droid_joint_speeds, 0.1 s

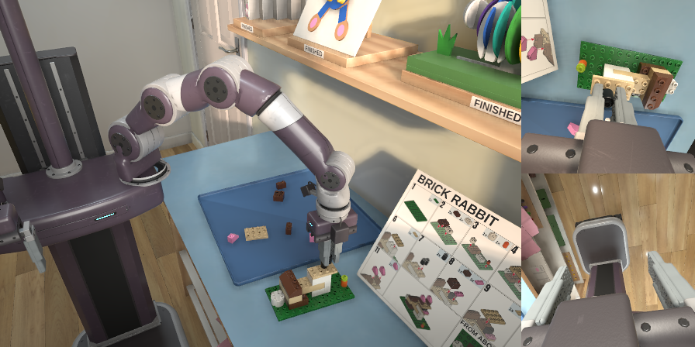R joints -18 1 11 121 0 46 18, 337 -97 260, 0 0 -100, 0 -100 0, 94. L joints 39 48 10 74 0 48 -46, 445 502 120, 0 -1 -100, -12 -99 1, 14. Torso joints 675. Base. Camera 974 114 742, -78 34 -52, 43 90 -5

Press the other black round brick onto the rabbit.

[0.00, 0.00, 0.00, 0.00, 0.00, 0.00, 0.00, 0.00, 0.00, 0.00, 0.00, 0.00, 0.00, 0.00, 0.00, 1.00, 0.000, 0.000, 0.000, 0.00]
